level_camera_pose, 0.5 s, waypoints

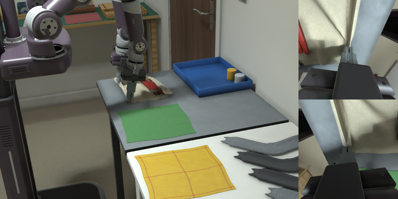R -114 736 1584, -21 98 -2, 95 21 25, 2. L -168 737 1749, -18 98 -9, -95 -20 -25, 2. Base. Camera 766, -2 43 90, 100 5 0
R471684646479598498595521525002 L458684687482598491405480475002 B500500500

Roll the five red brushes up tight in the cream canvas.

R468685645479598498595520525000 L456686687480598491406478475000 B501500500
